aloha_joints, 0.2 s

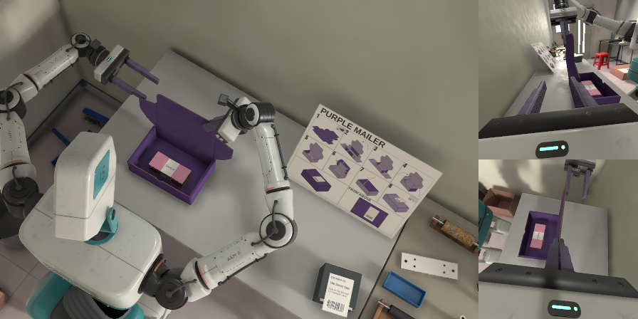R joints 121 35 -100 77 138 -79 -46, 505 -71 257, 0 57 -82, 100 0 0, 2. L joints 83 50 -85 61 -12 79 -89, 558 174 182, -1 -99 -14, -100 0 4, 64. Torso joints 216. Base. Camera -180 -405 1686, 40 13 -91, 49 -87 9
[1.442, 0.878, -1.482, 1.070, -0.202, 1.385, -1.558, 0.50, 2.111, 0.609, -1.744, 1.352, 2.409, -1.380, -0.807, 0.02, 0.216, 0.000, 0.000, 0.000]

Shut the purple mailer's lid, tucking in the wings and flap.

[1.422, 0.992, -1.470, 1.289, -0.206, 1.273, -1.538, 0.50, 2.109, 0.610, -1.744, 1.352, 2.408, -1.380, -0.811, 0.00, 0.216, 0.000, 0.000, 0.000]
